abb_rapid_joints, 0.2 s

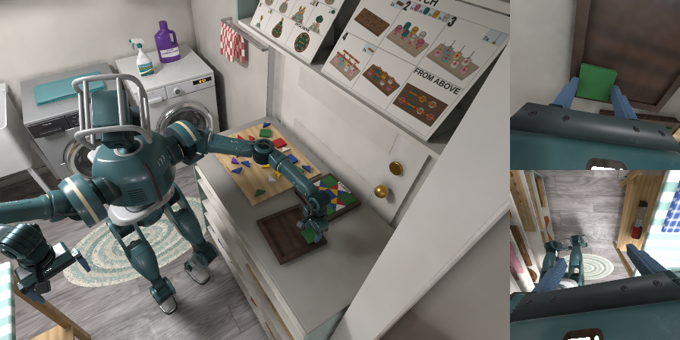R joints 10 120 16 113 -52 100 -152, 307 -370 313, 0 0 -100, 0 -100 0, 110. L joints 88 38 -95 46 -87 84 -102, 607 382 48, 1 1 -100, -94 35 0, 59. Torso joints 369. Base. Camera 912 -261 1099, -49 50 -72, 71 70 0
T_ROB_R: MoveAbsJ [9.8,120.1,16.3,112.9,-51.6,100.3,-151.7], vmax, fine, tool0;
T_ROB_R: g_MoveTo 110.0;
T_ROB_L: MoveAbsJ [88.2,37.8,-95.4,46.2,-87.1,83.9,-101.9], vmax, fine, tool0;
T_ROB_L: g_MoveTo 59.3;
Set_torso [369.3];
Set_base [0.0,0.0,0.0];

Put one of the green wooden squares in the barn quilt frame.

T_ROB_R: MoveAbsJ [9.8,120.1,16.3,112.9,-51.6,100.4,-151.7], vmax, fine, tool0;
T_ROB_L: MoveAbsJ [87.3,37.6,-95.5,45.9,-87.2,82.9,-102.0], vmax, fine, tool0;
T_ROB_L: g_MoveTo 57.0;
Set_base [-0.1,0.0,0.0];
